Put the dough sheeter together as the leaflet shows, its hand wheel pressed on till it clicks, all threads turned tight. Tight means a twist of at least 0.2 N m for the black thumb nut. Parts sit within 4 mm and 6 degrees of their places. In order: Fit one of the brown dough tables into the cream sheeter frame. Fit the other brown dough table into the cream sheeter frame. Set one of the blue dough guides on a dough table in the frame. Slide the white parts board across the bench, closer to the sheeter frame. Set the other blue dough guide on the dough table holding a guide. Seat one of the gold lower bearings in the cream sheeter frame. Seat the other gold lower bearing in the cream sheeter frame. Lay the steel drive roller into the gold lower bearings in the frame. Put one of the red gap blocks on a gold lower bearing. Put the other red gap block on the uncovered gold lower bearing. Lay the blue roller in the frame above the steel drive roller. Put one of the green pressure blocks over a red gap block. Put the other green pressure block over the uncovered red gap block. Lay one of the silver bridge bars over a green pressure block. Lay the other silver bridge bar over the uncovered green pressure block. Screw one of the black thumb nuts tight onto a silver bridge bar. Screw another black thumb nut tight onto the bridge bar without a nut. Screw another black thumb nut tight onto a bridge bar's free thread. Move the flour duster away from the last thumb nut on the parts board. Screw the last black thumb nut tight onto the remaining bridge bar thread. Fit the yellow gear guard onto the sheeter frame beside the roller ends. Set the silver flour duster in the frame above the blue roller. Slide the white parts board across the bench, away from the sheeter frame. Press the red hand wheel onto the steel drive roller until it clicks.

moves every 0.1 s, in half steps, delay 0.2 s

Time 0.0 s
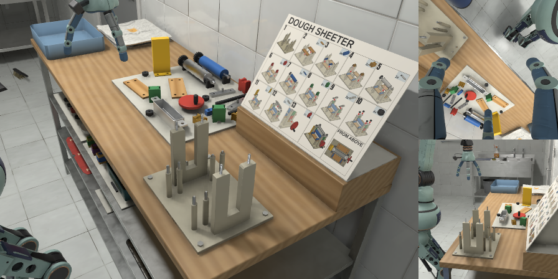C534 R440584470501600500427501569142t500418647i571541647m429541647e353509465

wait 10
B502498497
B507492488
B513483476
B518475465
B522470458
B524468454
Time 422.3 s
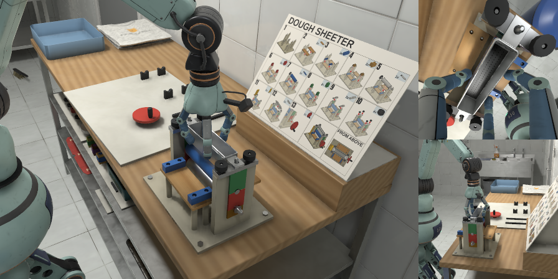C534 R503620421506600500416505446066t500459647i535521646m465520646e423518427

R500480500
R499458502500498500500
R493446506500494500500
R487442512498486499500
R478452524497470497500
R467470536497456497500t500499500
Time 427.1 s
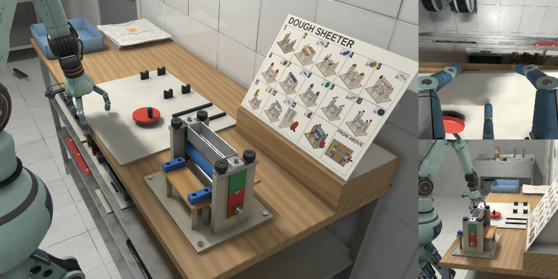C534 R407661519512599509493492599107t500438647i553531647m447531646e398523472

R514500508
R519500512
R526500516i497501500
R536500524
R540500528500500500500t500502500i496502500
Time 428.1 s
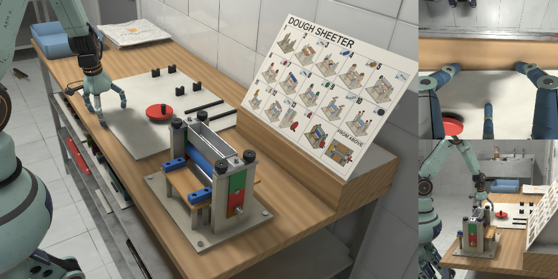C534 R421661527511599509493492599109t500437646i555530646m447531646e404527476

R547498529t500503500i495502500
R547500529
R544500530
R544500530i495502500
R542498529502502501500t500502501
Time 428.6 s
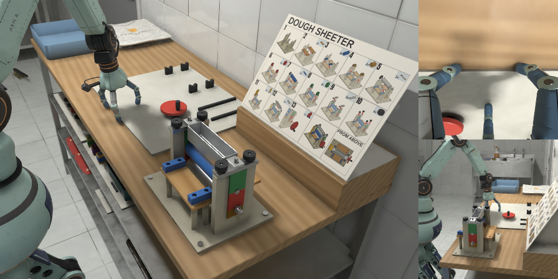C534 R432661534512599509494492600108t500438646i554531646m447531646e409532479

R537498525i495501501
R533498521
R526500516
R520500514
R514500508
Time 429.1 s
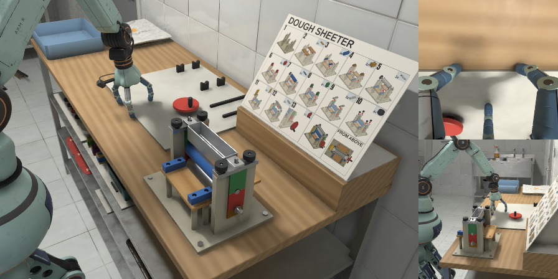C534 R441661541511599509495492600108t500438647i554532647m447531646e413535481

Ri495500500
hold
hold
Rt500502500i496500500
hold
R498496499
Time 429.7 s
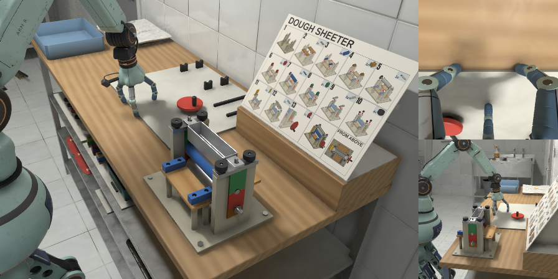C534 R443661542511599509495492600107t500438647i553532647m447531646e413536481

R493490495i497499500
R491476495
R495458496501500498500t500499500i502499500
R505448498500504494500i503500500
R517450496500508489500t500498500i503500500
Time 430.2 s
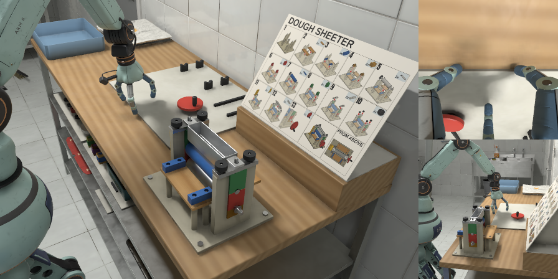C534 R442656541512599510495491599105t500440647i550531647m447531646e411533478

R534460494502516479500t500497500i503501500m498501500
R557470492503526465500
R575482488507532453500t500497500i503502500m497501500
R589494487512536447500
R597500488518536443500t500498500i503501500m498501500
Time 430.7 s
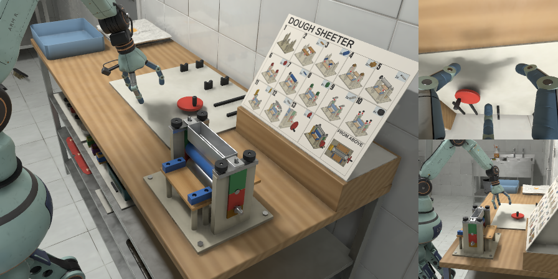C534 R454646539538592508511487599111t500436647i554532647m445532646e409529475

R595504492520534441500
R582504493520528448500m499501500
R557502496517518462500
R536502497511510476500
hold
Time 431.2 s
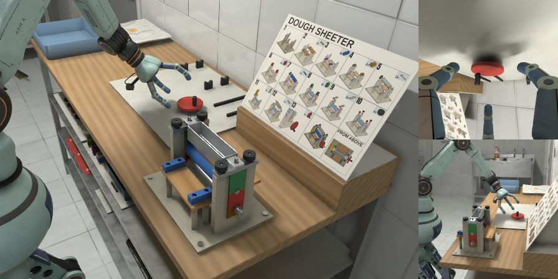C534 R479646536577564505527461588115t500434647i557533647m443533646e412537483

hold
R500500500
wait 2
R516508502501502498500
R533514504501504498500
R544520504
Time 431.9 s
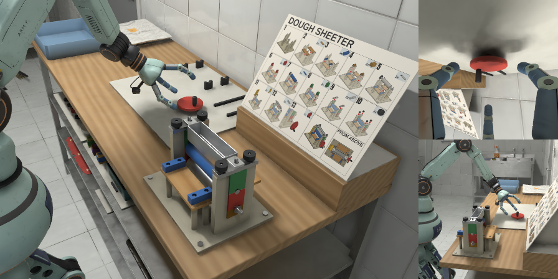C534 R480646536579562505526460588115t500434647i557533647m443533646e413539484

R546520503
R539518500
R526512499
R513506501
hold
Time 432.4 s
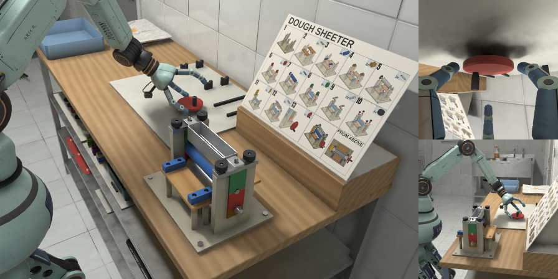C534 R491651536579561503528460587115t500434647i557533647m443533646e419544486

R500500500
Rt500505500i496498500m505497500
hold
Ri496498500
Rt500502500i496498500m505497500
Ri496498500m505497500
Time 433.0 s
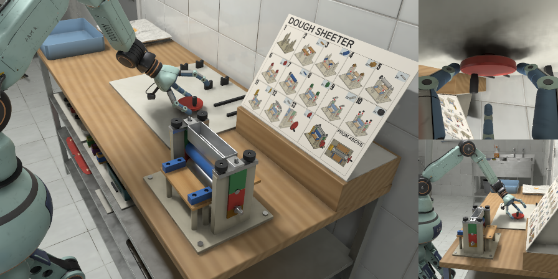C534 R492651537579561503528460587107t500439647i554531647m447531646e419545486

Rt500502500i496498500
Rt500503500i496497500m505497500
Rt500499500i501500500m505497500
Ri501500500
Rm504497500
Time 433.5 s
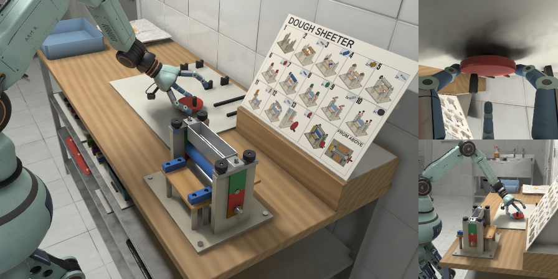C534 R492651537579561503528460587099t500440647i551529647m454527646e419545486

Rm504497500
Rm504497500
Rm504498500
Rm504498500
Rm504498500
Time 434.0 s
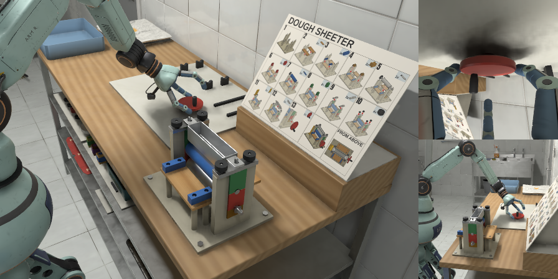C534 R492651537579561503528460587096t500439647i552530647m459523646e419545486

Rm504498500
Rm504498500
Rm504498500
Rm504498500
Rm504498500
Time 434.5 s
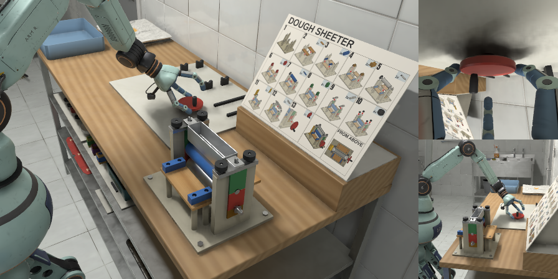C534 R492651537579561503528460587092t500439647i552530647m465520646e419545486

Rm504498500
Rm504498500
Rm504497500
Rm504497500
Rm504498500
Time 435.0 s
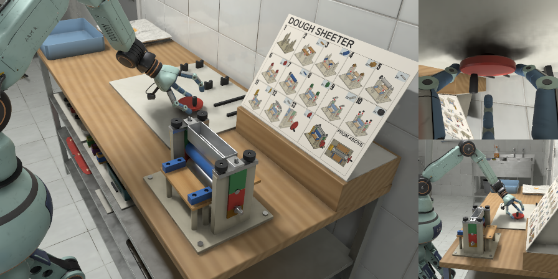C534 R492651537579561503528460587088t500439647i552530647m470517646e419545486

Rm504498500
Rm504498500
Rm504498500
Rm504498500
Rm504498500
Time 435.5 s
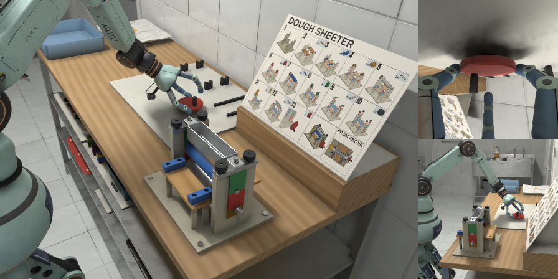C534 R492651537579561503528460587083t500439647i552530647m476514646e419545486

Rm504497500
Rm504497500
Rm504497500
Rm504498500
Rm504498500
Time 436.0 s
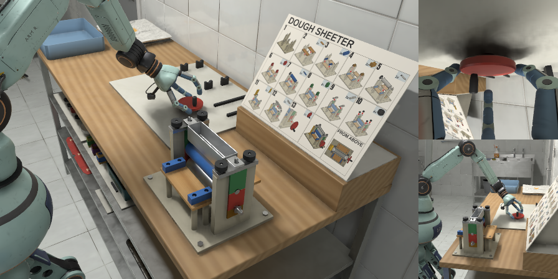C534 R492651537579561503528460587079t500439647i552530647m482510647e419545486

Rm504498500
Rm504498500
Rm504498500
Rm505497500
Rm505497500
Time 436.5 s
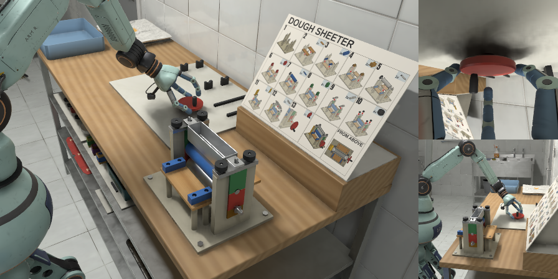C534 R492651537579561503528460587075t500439647i552530647m487507647e419545486

Rm505497500
Rm505497500
Rt500503499i499500500
Rt500514499i488493500m510494493
Rt500523498i476486497m518489485
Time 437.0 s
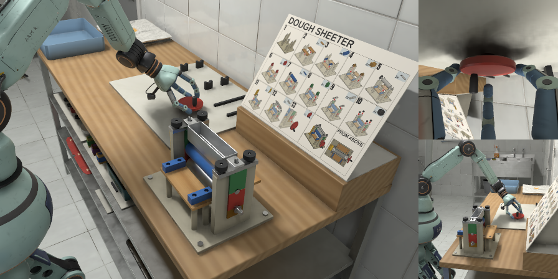C534 R492651537579561503528460587070t500439647i552530647m494504647e419545486

Rt500528497i467480494m522487480
Ri470478494m515491487
Rt500527496i473475494m508496495
Ri477473494m501500502
Ri478472494m499501503
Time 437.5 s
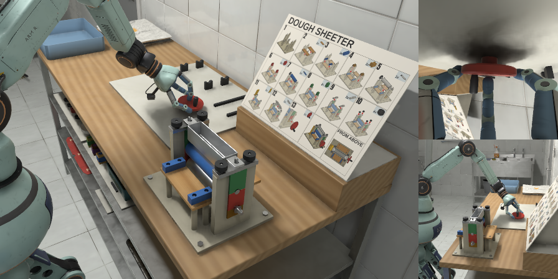C534 R492652536579561503528460587069t500444646i542534646m516491629e419545486

Ri479471494
R503496503
R503480503i479469493m501500500
R502460501
R505450491502502501500
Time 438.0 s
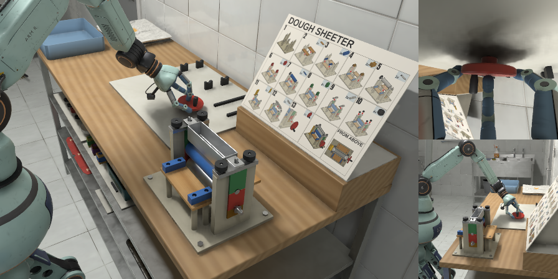C534 R492651536579561503528460587069t500444646i543533646m516491632e419544485

R512448479504502506500i480469493m500501500
R527450457508502514500
R542456435510504519500
R555464412512506524500
R560472399514506529500i480468493m500499500
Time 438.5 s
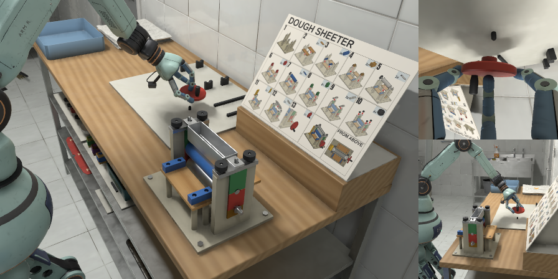C534 R496638530575566505532458585070t500444646i544532646m517491631e419532473

R562480395514508529500
R560484401514508529500
R555488412514506525500i480468494
R551490417514506520500
R546492419514504520500i481467493
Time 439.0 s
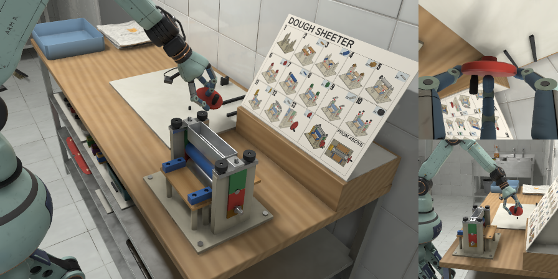C534 R512632503556582511548457577070t500444646i544532646m516491631e425525454

R547492417515504521500
R549494416519504518500
R554494409521504517500
R558494398524506520500
R562494389526506521500
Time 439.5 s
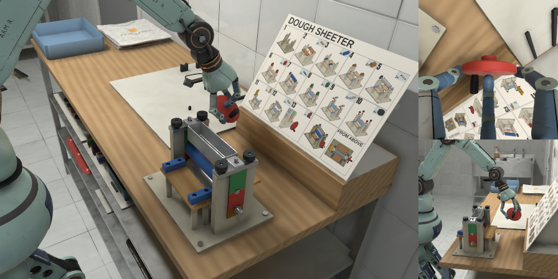C534 R525630480542588522559456568071t500444646i547531646m516491631e432526442

R563494387527504519500
R561496386525504518500
R560498384526504516500
R556498382526504516500
R551500378526506516500
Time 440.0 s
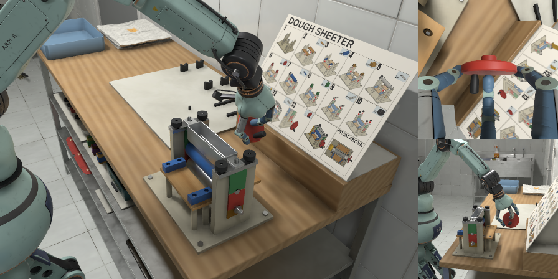C534 R542629450527587541570453554071t500444646i547530646m516491631e448538425

R539502376526508516500
R524504376527508513500
R504510377528510506500
R484518380530512501500
R469528381530514494500
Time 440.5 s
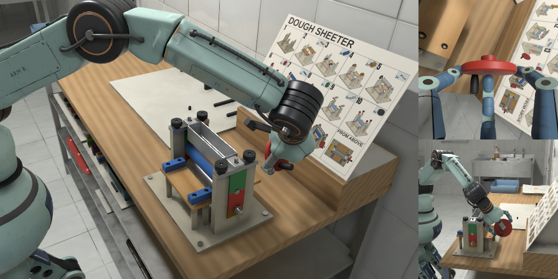C534 R551629417518577561579452537071t500444646i547530646m516491631e460559401

R457540385530514488500
R452546398530514484500
R448550413531512482500
R452544441523508485500
R460542472516506491500
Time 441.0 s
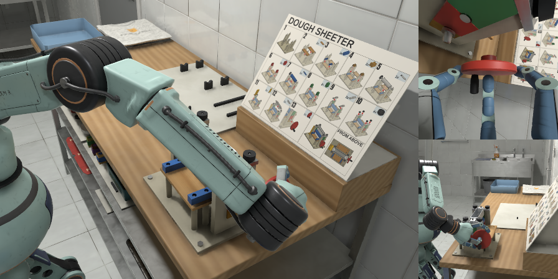C534 R542638387533555577577438512071t500444646i547530646m516491631e455567380

R467536498510504495500
R473528515
R481518521501500498500
R491508513
hold
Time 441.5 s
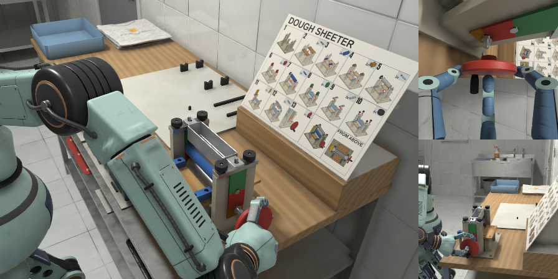C534 R532648383540544581573432501071t500444646i547530646m516491631e454568376

hold
hold
hold
R501502503503500503500
R501504503507498505500
R500504504509496505500
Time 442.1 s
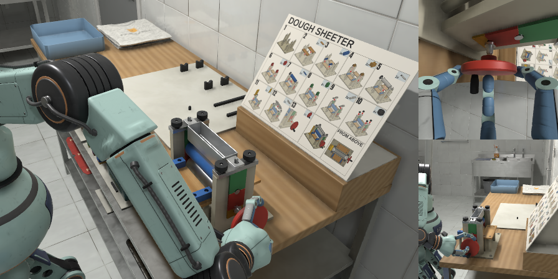C534 R532649384539543581573432501071t500444646i547530646m516491631e454568376

R498504506510494506500
R495502507509496505500
R495500509
R494500510
R494500510
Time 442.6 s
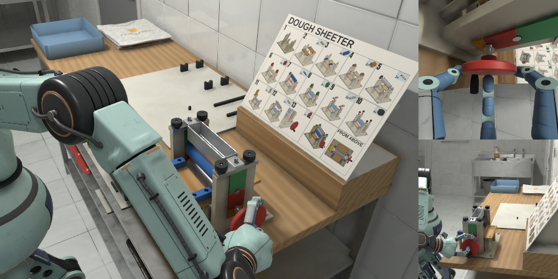C534 R531649386535539585576435498071t500444646i547530646m516491631e455572376

R495500509
R495498509
R494500510
R494500510t499527497i479468494
R495500509
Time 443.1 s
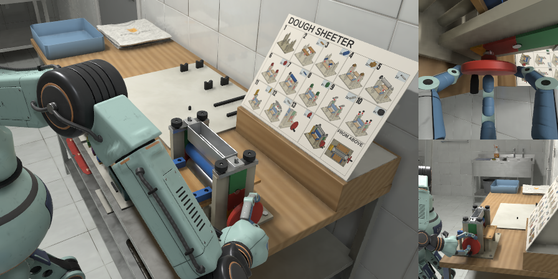C534 R529649389535539585576435498071t500444646i547530646m516491631e455570377

hold
R501500498
hold
hold
hold
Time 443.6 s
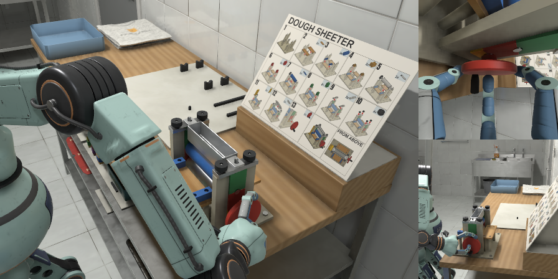C534 R529649389535539585576435498072t500445646i548530647m516491631e455569377

hold
hold
R503500497
R505500493499498497500
hold
R501500496
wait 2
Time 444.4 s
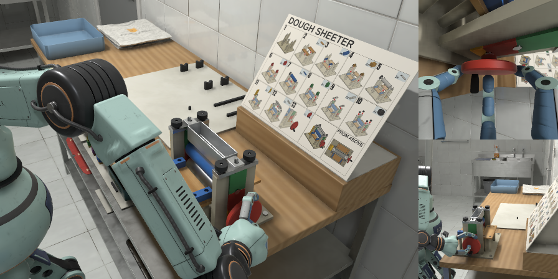C534 R529649389535539585576435499072t500445646i549530647m516491631e455570377

hold
Rt499514499i486485499
Rt500499500i500500501
Rt500498500i502501500m498501500
Rt500496500i504501500m496502501
Rt500491500i509504500m482510507
Rt500478499i522510499m460523514
Rt500484500i517508499m446531514
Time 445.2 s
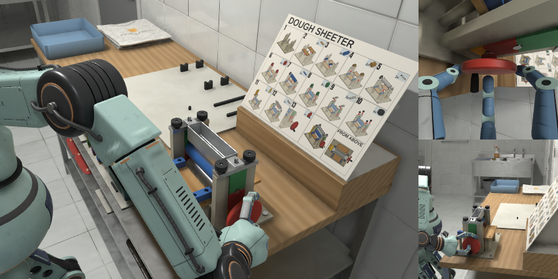C534 R529649388535539585576435499075t500441646i552532647m514492631e455570377

Rt500495500i507503499m445532510
Rt500506500i496497500m461523503
Rt500509500i492495500m478513499
Rt500507500i492495500
Ri493496500m496502499
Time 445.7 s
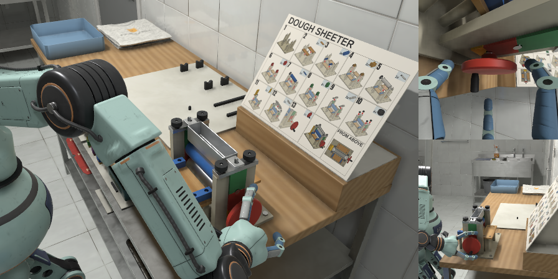C534 R529649388535539585576435499121t500428647i566538647m449529648e455570377

hold
hold
R491492486
R482482469
R475468458
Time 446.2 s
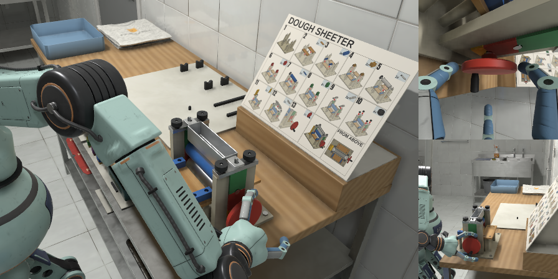C534 R529649388535539585576435499116t500434647i558533647m444533647e455570376

R476456456
R481442465
R489436479
R497440492
R503454499
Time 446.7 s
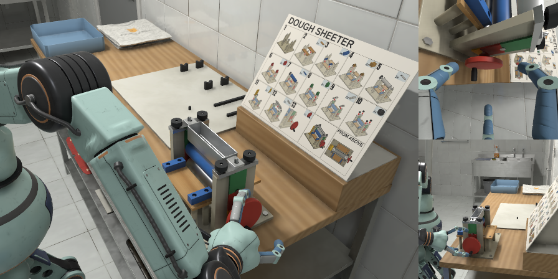C534 R523638378535539585576435499116t500434647i557533647m443533647e449562373

R502476501
R500492500
hold
hold
hold
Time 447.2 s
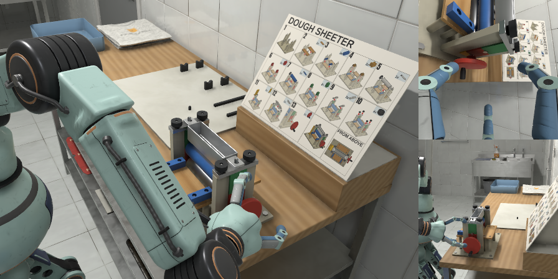C534 R523629377535539585576435499116t500434647i557533647m443533647e448559374

hold
hold
hold
hold
hold
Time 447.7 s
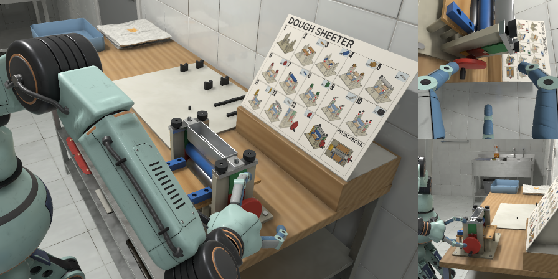C534 R523629377535539585576435499116t500434647i557533647m443533647e448559374

hold
hold
hold
hold
hold
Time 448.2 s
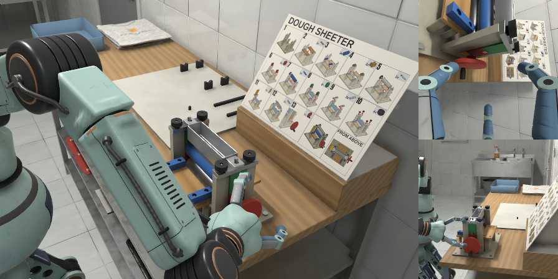C534 R523630377535539585576435499116t500434647i557533647m443533647e448559374

done
